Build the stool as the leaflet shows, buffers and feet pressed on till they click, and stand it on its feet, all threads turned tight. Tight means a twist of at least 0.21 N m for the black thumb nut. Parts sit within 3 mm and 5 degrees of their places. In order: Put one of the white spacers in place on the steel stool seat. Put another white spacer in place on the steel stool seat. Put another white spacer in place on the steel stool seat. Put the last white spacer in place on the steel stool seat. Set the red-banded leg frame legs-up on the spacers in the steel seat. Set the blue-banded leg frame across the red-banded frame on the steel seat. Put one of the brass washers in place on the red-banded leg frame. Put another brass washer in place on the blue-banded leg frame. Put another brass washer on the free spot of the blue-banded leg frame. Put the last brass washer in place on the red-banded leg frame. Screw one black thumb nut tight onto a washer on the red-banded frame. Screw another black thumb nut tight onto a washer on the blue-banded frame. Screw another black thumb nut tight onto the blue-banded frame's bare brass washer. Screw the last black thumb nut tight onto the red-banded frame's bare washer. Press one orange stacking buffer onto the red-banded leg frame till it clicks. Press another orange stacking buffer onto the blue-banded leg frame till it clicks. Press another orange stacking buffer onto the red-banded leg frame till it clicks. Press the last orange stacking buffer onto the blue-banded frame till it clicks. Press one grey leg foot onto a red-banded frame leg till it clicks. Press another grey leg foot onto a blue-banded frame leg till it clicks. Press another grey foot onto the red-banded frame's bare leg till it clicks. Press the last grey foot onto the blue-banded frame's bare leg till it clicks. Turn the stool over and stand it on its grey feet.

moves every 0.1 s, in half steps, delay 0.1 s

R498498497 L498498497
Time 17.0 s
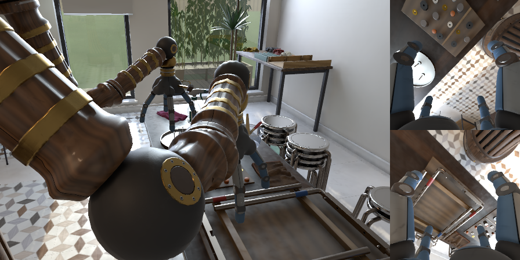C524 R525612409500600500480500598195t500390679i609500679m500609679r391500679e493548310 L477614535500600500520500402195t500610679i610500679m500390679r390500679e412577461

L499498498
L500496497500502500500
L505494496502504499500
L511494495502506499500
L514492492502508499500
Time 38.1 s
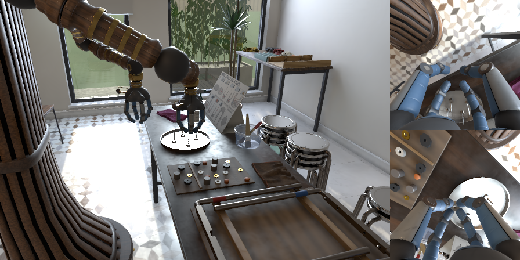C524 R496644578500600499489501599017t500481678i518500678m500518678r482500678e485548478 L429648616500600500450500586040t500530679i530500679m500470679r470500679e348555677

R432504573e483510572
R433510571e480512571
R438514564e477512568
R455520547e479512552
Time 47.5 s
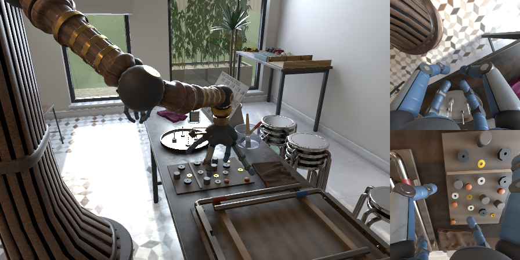C524 R529651502500600500554500584107t500431679i646500657m500557679r360500662e472551420 L429648616500600500450500586040t500530679i530500679m500470679r470500679e348555677

R499514498t500512499m500487492
R500514500t500513499m500488488
R500516500t500512499m500489486
R497516500t500511496m500489492
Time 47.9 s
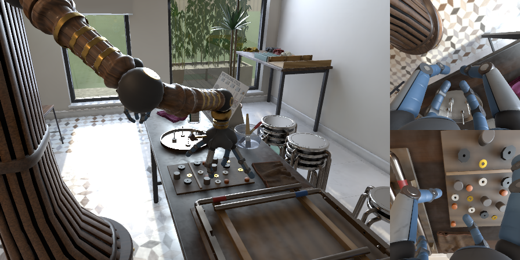C524 R529655503500600500554500584070t500449678i646500657m500538669r360500662e471553422 L429648616500600500450500586040t500530679i530500679m500470679r470500679e348555677

R496512498t500511491m500490496
R499510498t500510489m500497499
R500510497t500512489m500496499
R499510498t500511493
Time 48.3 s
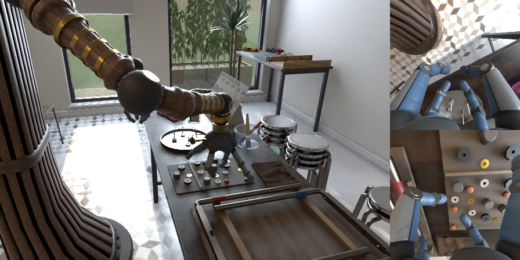C524 R529658503500600500554500584047t500462670i646500657m500528663r360500662e471554423 L429648616500600500450500586040t500530679i530500679m500470679r470500679e348555677

R499508498t500508497
R497506500t500501501i500500501m500496498r495500495
R497504500t500504497i498500502m500483489r497500498
R499504498t500497499i500500501m500501501r494500495
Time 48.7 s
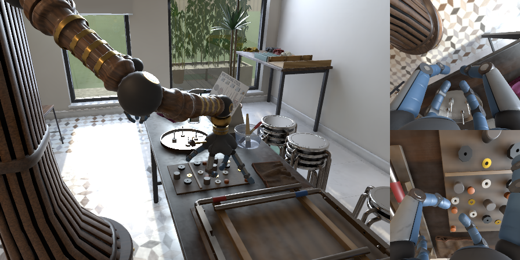C524 R529660503500600500554500584033t500472664i646500657m500524661r360500663e470555423 L429648616500600500450500586040t500530679i530500679m500470679r470500679e348555677

Rt500501500
hold
hold
R497514500t500501500e503500508
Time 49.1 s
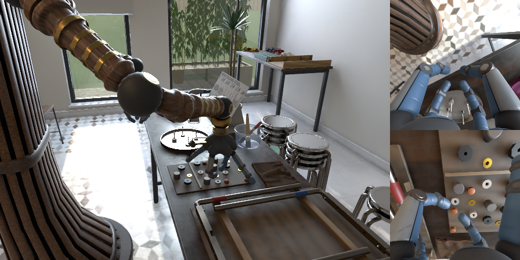C524 R529661502500600500554500584033t500473663i646500658m500525662r354500658e470555423 L429648616500600500450500586040t500530679i530500679m500470679r470500679e348555677

R497528500
R500532500
R498532501
R497528500
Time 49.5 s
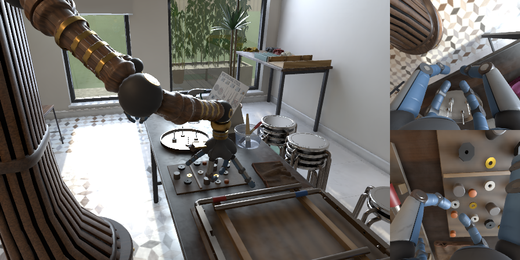C524 R529666503500600500554500584033t500474663i646500657m500526663r354500658e470557426 L429648616500600500450500586040t500530679i530500679m500470679r470500679e348555677

R498524497
R499518498
R499512498
R499506498
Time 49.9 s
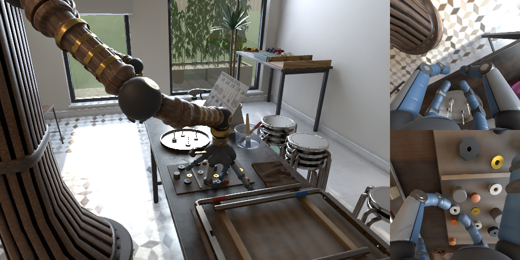C524 R529672503500600500554500584033t500474663i646500657m500526663r354500658e469560428 L429648616500600500450500586040t500530679i530500679m500470679r470500679e348555677

hold
hold
Rt500505500m500495500
hold
Rt500505500m500495500
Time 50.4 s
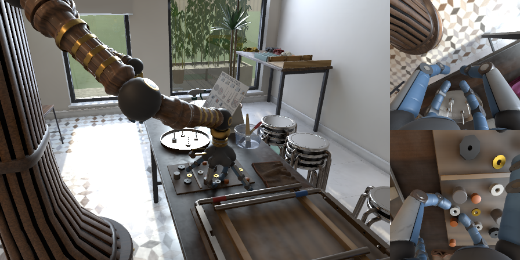C524 R529673503500600500554500584028t500476663i646500657m500524663r354500658e469560428 L429648616500600500450500586040t500530679i530500679m500470679r470500679e348555677

Rt500505500m500495500
Rm500495500
Rt500500499i499500501m500498499
Rt500502497i494500505m500496496r503500503
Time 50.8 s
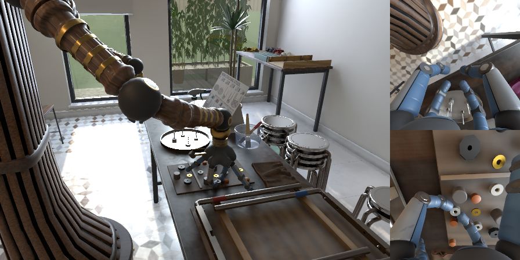C524 R529673503500600500554500584021t500481663i646500657m500521663r354500658e469560428 L429648616500600500450500586040t500530679i530500679m500470679r470500679e348555677

Ri493500506r508500506
R499496498i492500506m500496498r509500508
R497486500t500503499i492500506r508500506
R499476498i492500506r508500506
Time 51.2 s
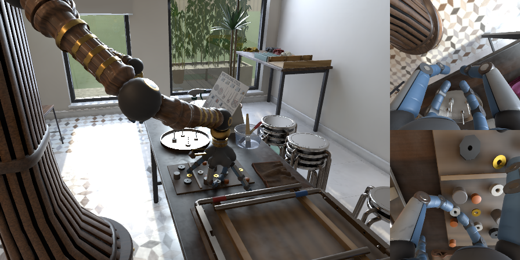C524 R529673503500600500554500584020t500480662i640500663m500520662r361500663e469560428 L429648616500600500450500586040t500530679i530500679m500470679r470500679e348555677

R499464498i492500505r508500505e507482490
R498452501i492500505r507500505e511478487
R492434516i492500505m500495497r506500504e515476489
R487422534500502500500i492500504r505500503e518474497
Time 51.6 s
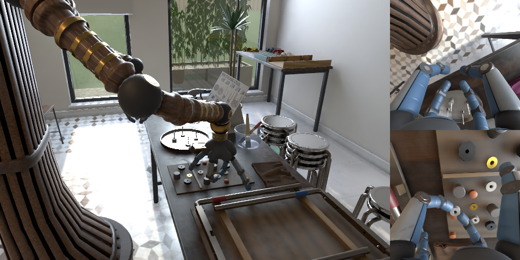C524 R528663503500600500554500584020t500481662i628500671m500520662r371500671e471555424 L429648616500600500450500586040t500530679i530500679m500470679r470500679e348555677

R478432558500504500500r502500501e523480518
R471448580501504502500
R467464591501504502500r502500501
R464474595500504500500
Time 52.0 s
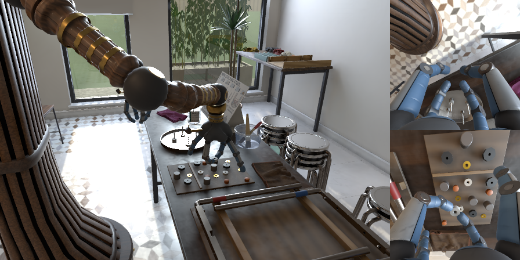C524 R524651515500600500556500583020t500481662i621500674m500520662r374500672e474552427 L429648616500600500450500586040t500530679i530500679m500470679r470500679e348555677

R464482597500504500500e524504571
R464486597500506500500e522502575
R463490596500506500500e519504578
R463492596
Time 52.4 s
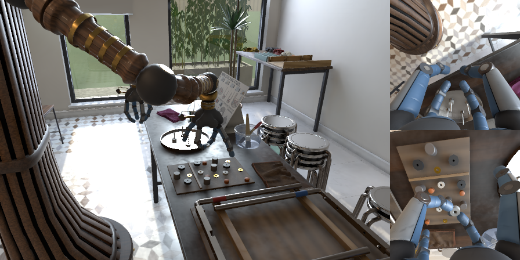C524 R517646537500600499559500581020t500481662i621500674m500520662r376500673e479553442 L429648616500600500450500586040t500530679i530500679m500470679r470500679e348555677

R466494596502504499500
R464496597502506499500e506506584
R463498596502506499500e506502587
R464498595502504499500e501500588
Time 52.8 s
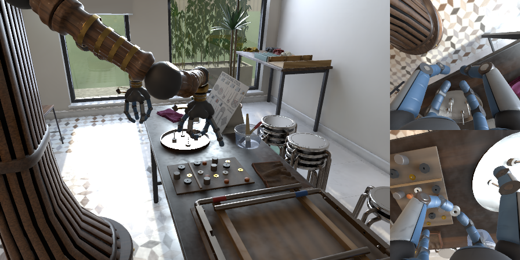C524 R508645562500600499563500578020t500481662i621500674m500520662r376500673e481555465 L429648616500600500450500586040t500530679i530500679m500470679r470500679e348555677

R464500595503504500500e497502591
R464502595503506500500r502500501e493500593
R464506595502504499500e488498597
R464506595502504499500e482496599
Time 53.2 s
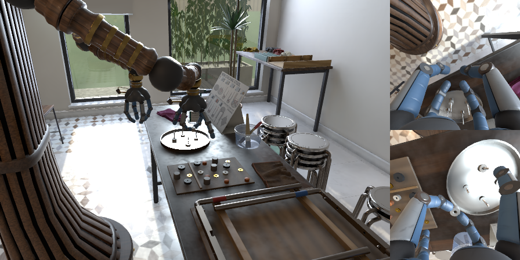C524 R500646584500600500566501575020t500481662i621500674m500520662r377500674e480555486 L429648616500600500450500586040t500530679i530500679m500470679r470500679e348555677

R464508595502506499500e478494600
R464510595e472492601
R467514591502504499500e466492601
R470520581502504499500e460492595
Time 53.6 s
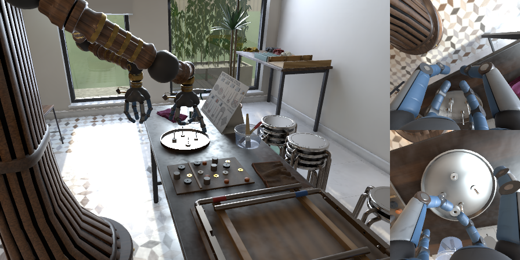C524 R493648603499600499568501573020t500481662i621500674m500520662r378500674e475553503 L429648616500600500450500586040t500530679i530500679m500470679r470500679e348555677

R479526560503504498500e464496573
R486524535
R494514512
R498504501
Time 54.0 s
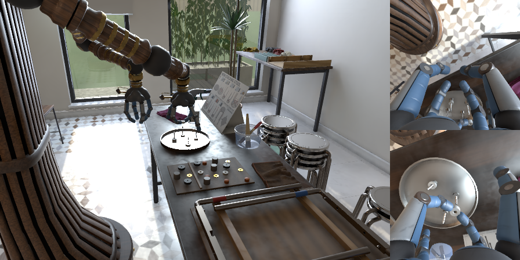C524 R487654618500600499570501571020t500481662i621500674m500520662r378500674e467552520 L429648617500600500450500586040t500530679i530500679m500470679r470500679e348555677

hold
hold
hold
hold
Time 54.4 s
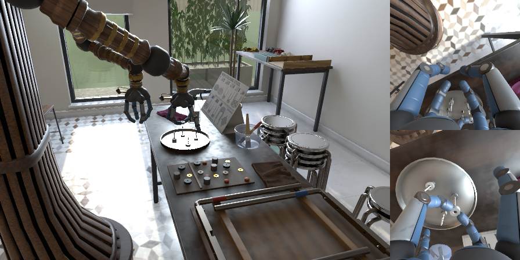C524 R488655618500600500570500571020t500481662i621500674m500520662r378500674e467553520 L429648616500600500450500586040t500530679i530500679m500470679r470500679e348555677

R499498496
hold
hold
hold
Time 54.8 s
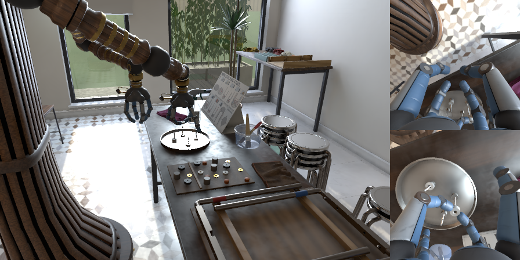C524 R488655618500600500570500571020t500481662i621500674m500520662r378500674e468553519 L429648616500600500450500586040t500530679i530500679m500470679r470500679e348555677

R496508495
R496518495
R496518495
R498514497
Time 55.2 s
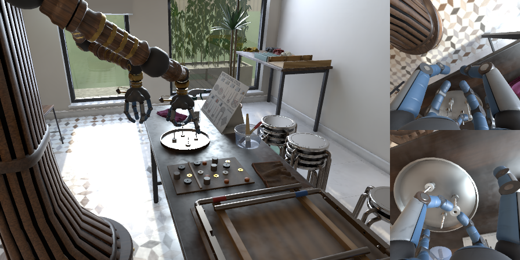C524 R488657617500600500570500571020t500481662i621500674m500520662r378500674e467554520 L429648616500600500450500586040t500530679i530500679m500470679r470500679e348555677

R499512498
R499508498
R498504497
hold
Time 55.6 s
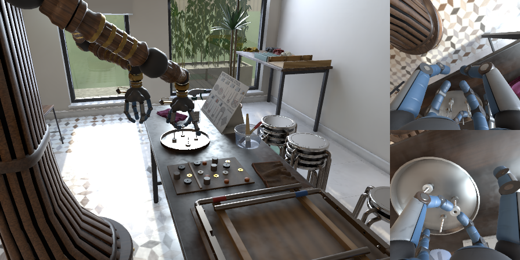C524 R488660617500600500570500571020t500481662i621500674m500520662r378500674e465555521 L429648616500600500450500586040t500530679i530500679m500470679r470500679e348555677

hold
hold
R498512497
R499528498
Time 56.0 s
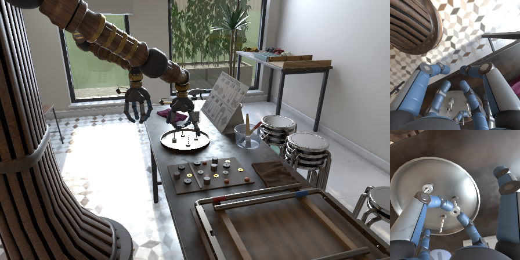C524 R488662617500600500570500571020t500481662i621500674m500520662r378500674e464555521 L429648616500600500450500586040t500530679i530500679m500470679r470500679e348555677

R499534498
R496532498m502496498r501500500
R498524497
R498516497
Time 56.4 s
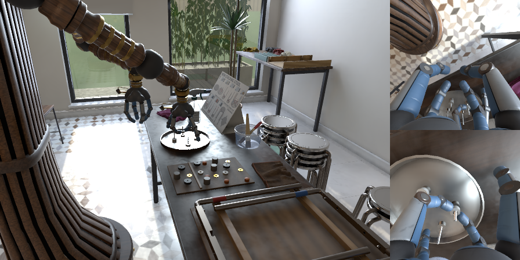C524 R488669617500600500570500571020t500481662i621500674m501520662r379500675e461557524 L429648616500600500450500586040t500530679i530500679m500470679r470500679e348555677

R498508497
Rm500495497
hold
hold
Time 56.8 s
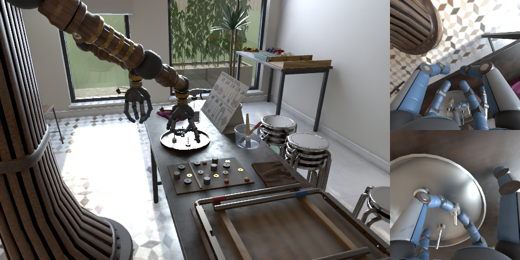C524 R488670617500600500570500571020t500481662i621500674m501520663r379500674e459557525 L429648616500600500450500586040t500530679i530500679m500470679r470500679e348555677

Rt500501499m500498498
R498496497t500499500m501500500
Rm500501500
R498494497t500498500m500502500
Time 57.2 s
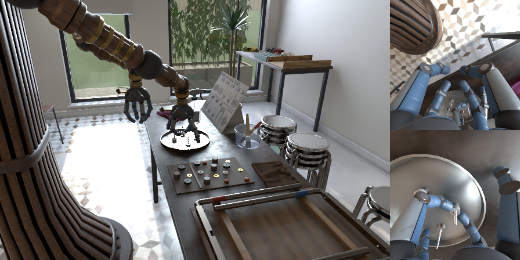C524 R488670617500600500570500571022t500480663i621500674m501521663r379500674e460557525 L429648616500600500450500586040t500530679i530500679m500470679r470500679e348555677

R498478497t500498500m500502500
R500456497t500497500m500503500e520484490
R500438497t500496500i510500494m500504500r490500494e529478486
R500428493i515500491r484500490e532478479
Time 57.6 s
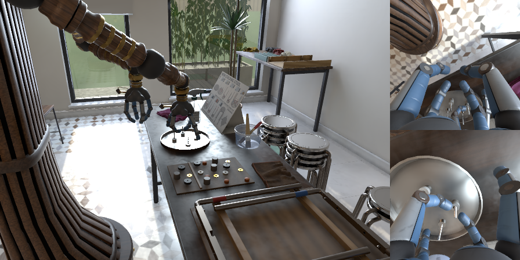C524 R488664617501600500570499571027t500477663i621500674m501524663r379500674e462556523 L429648616500600500450500586040t500530679i530500679m500470679r470500679e348555677

R503426473498494501500t500498500i515500491m499502500r484500490e538484460
R509430451498488501500t500499500i511500492r487500491e544488441
R517450424500484503500i510500493r490500493e543496420
R523470402500478503500i508500494e537502404
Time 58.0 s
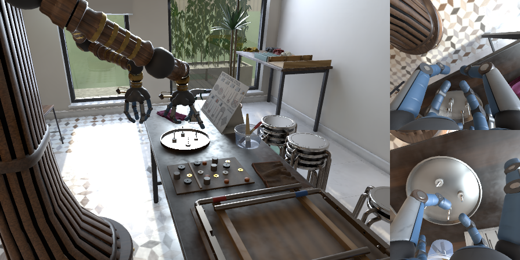C524 R489649610501600500566499575032t500474663i639500663m500526663r360500662e472553511 L429648616500600500450500586040t500530679i530500679m500470679r470500679e348555677

R525484394498476501500r497500497e530506402
R523490395498476501500i501500499e524504404
R523494395498476501500r497500497e520502404
R525494394498476501500i501500499r497500497e514498406
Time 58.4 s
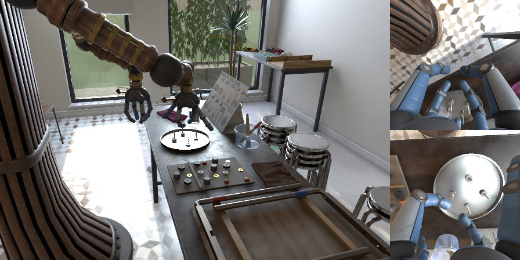C524 R495645587501600501551499586032t500474662i645500659m500526663r358500661e480554488 L429648616500600500450500586040t500530679i530500679m500470679r470500679e348555677

R523498392498476501500i502500498e511496409
R523500392498476501500e507494411
R525504394498476501500i503500497r497500497e503492412
R525506394498476501500e498490415
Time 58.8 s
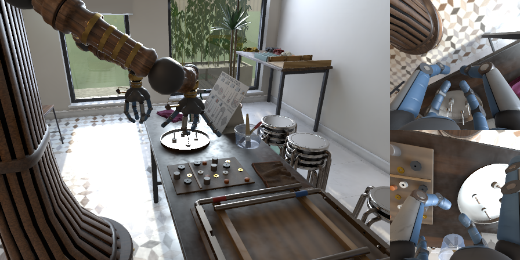C524 R501645561501600501532499595032t500474662i644500660m500526663r359500662e482553460 L429648616500600500450500586040t500530679i530500679m500470679r470500679e348555677

R525508394498476501500r497500497e495488417
R523510395498476501500r497500497e494486420
R523516395498478501500r497500497e491486425
R522524398498478501500r497500497e487486431
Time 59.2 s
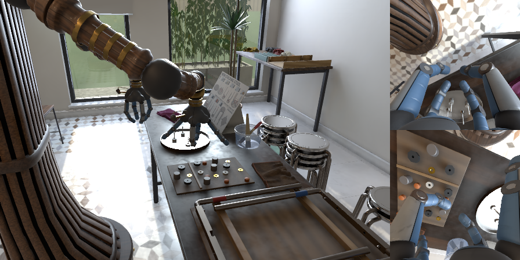C524 R507648538500600501514499599032t500474662i644500660m500526663r362500664e480550440 L429648616500600500450500586040t500530679i530500679m500470679r470500679e348555677

R522534408498480501500
R517546421500482500500r495500496
R511548447500488500500
R505542472r494500495
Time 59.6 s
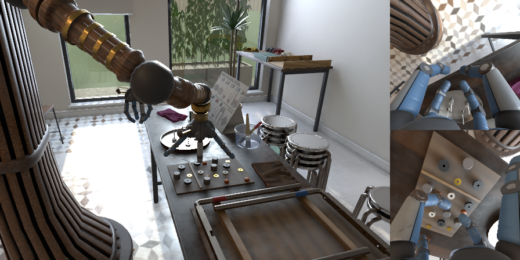C524 R511657521500600501500499600033t500474662i644500660m500526663r360500663e476550429 L429648616500600500450500586040t500530679i530500679m500470679r470500679e348555677

R500524490r495500496
R499506498499500498500r496500496
hold
Rr498500498
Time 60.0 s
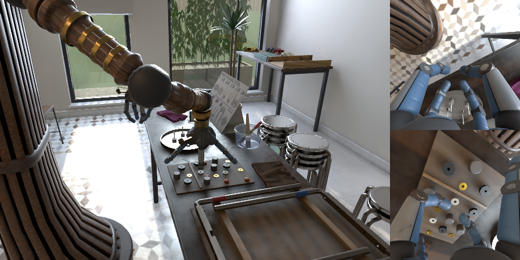C524 R511661520500600500500500600033t500474662i644500660m500526663r356500659e475552429 L429648616500600500450500586040t500530679i530500679m500470679r470500679e348555677

R499500498
R499514498
R499528498
R499532498e499510516
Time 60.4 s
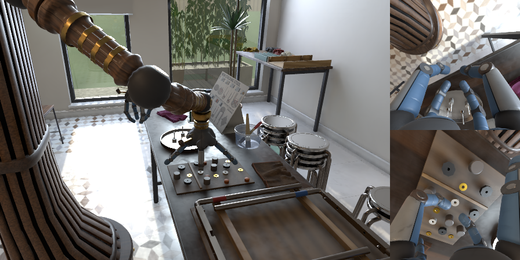C524 R511663520500600500500500600033t500474662i644500660m500526663r354500657e475552430 L429648616500600500450500586040t500530679i530500679m500470679r470500679e348555677

R497532500
R497528500
R497524500
R500518497
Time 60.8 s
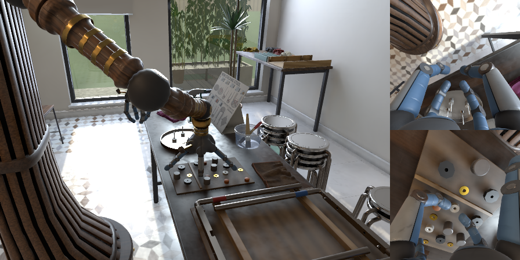C524 R511670520500600500500500600033t500474662i644500660m500526663r354500657e474555433 L429648616500600500450500586040t500530679i530500679m500470679r470500679e348554677

R499512498
R499506498
hold
hold
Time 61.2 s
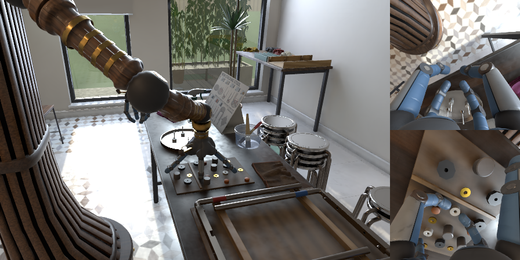C524 R511673520500600500500500600032t500474662i644500660m500526662r354500657e474557434 L429648616500600500450500586040t500530679i530500679m500470679r470500679e348554677

R497500500
R497502500
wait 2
R498502497t500504501i502500498m500496501
hold
Rt500504500m500495500
R499500498t500505500m500495500
